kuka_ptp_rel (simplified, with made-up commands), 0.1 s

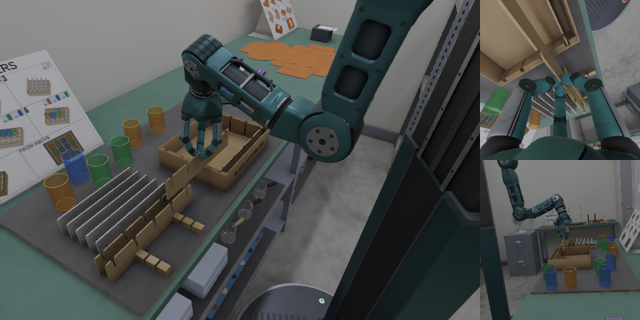R joints 28 1 111 -23 -91 -126, 361 -169 131, 6 17 -98, -10 98 16, 0, tips 0 -7 152, 10 6 152, -6 4 152. Torso joints 812. Base. Camera 259 427 569, 1 -79 -61, -100 -5 5

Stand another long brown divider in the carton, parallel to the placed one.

PTP_REL {A1 3.93, A2 1.13, A3 -1.39, A4 1.56, A5 1.56, A6 -3.33}
GRIP(0.0)
